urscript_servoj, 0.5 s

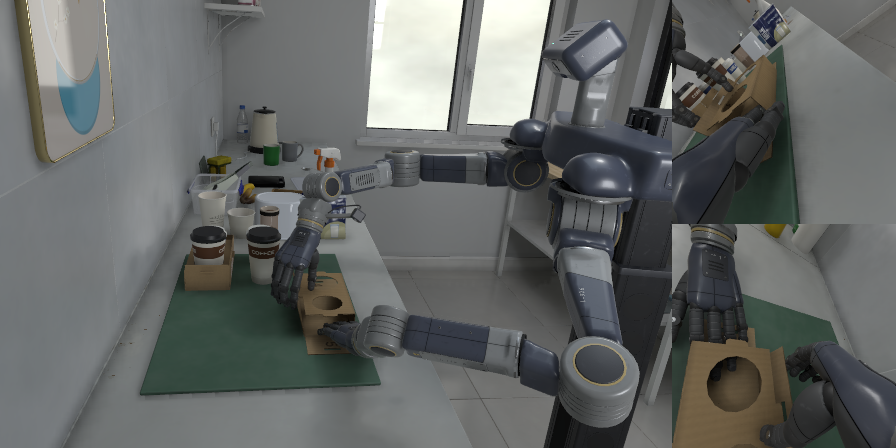R joints 3 84 -86 53 98 -57 -26, 581 100 71, -1 -3 -100, 33 94 -3, 72, tips 15 4 124, 21 90 126, 4 91 125, -12 91 122, -27 92 108. L joints 76 63 -99 92 105 -53 -63, 452 210 -25, 9 -19 -98, -40 89 -21, 29, tips 55 -104 74, 27 -142 98, 4 -154 102, -18 -147 95, -40 -123 85. Torso joints 546. Base. Camera 437 1084 584, 8 -94 -33, -99 -10 6
servoj([0.0593, 1.4699, -1.5093, 0.9217, 1.7088, -0.9919, -0.4555]) # right
rq_move(64) # right
set_thumb([0.015, 0.004, 0.124]) # right
set_index([0.021, 0.090, 0.126]) # right
set_middle([0.004, 0.091, 0.125]) # right
set_ring([-0.012, 0.091, 0.122]) # right
set_little([-0.027, 0.092, 0.108]) # right
servoj([1.3302, 1.0923, -1.7266, 1.6126, 1.8271, -0.9201, -1.1050]) # left
rq_move(177) # left
set_thumb([0.055, -0.104, 0.074]) # left
set_index([0.027, -0.142, 0.098]) # left
set_middle([0.004, -0.154, 0.102]) # left
set_ring([-0.018, -0.147, 0.095]) # left
set_little([-0.040, -0.123, 0.085]) # left
set_torso([0.546])
set_base([0.000, 0.000, 0.0000])

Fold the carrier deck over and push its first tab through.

servoj([0.0587, 1.4351, -1.4428, 0.8898, 1.7692, -1.0460, -0.6719]) # right
rq_move(63) # right
set_thumb([0.014, 0.003, 0.125]) # right
set_index([0.021, 0.089, 0.126]) # right
servoj([1.3102, 1.1112, -1.7374, 1.6109, 1.8037, -0.9218, -1.0767]) # left
rq_move(216) # left
set_thumb([0.056, -0.104, 0.074]) # left
set_index([0.030, -0.143, 0.097]) # left
set_middle([0.002, -0.140, 0.115]) # left
set_ring([-0.018, -0.148, 0.095]) # left
set_little([-0.039, -0.123, 0.086]) # left
set_base([0.000, 0.000, 0.0001])
